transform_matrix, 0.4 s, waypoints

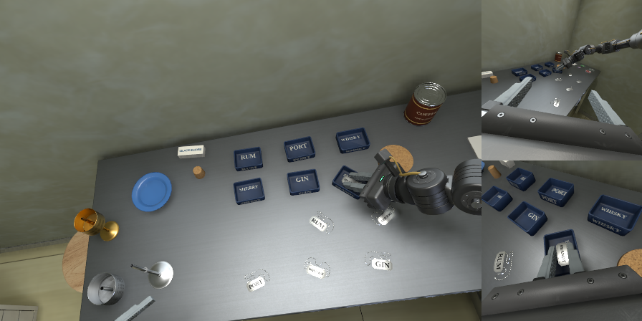R 528 -470 23, 70 15 -69, 21 -98 0, 21. L 526 61 205, -2 -99 -12, -100 2 -1, 110. Camera 388 -139 814, 44 -18 -88, -63 -76 -17
right matrix: 0.679 0.213 0.703 0.528 0.147 -0.977 0.155 -0.470 0.720 -0.002 -0.694 0.023; gripper: 0.021
left matrix: -0.011 -1.000 -0.016 0.526 -0.119 0.017 -0.993 0.061 0.993 -0.009 -0.120 0.205; gripper: 0.110

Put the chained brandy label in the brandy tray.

right matrix: 0.678 0.213 0.703 0.528 0.147 -0.977 0.155 -0.470 0.720 -0.002 -0.694 0.027; gripper: 0.036
left matrix: -0.011 -1.000 -0.016 0.526 -0.119 0.017 -0.993 0.062 0.993 -0.009 -0.120 0.205
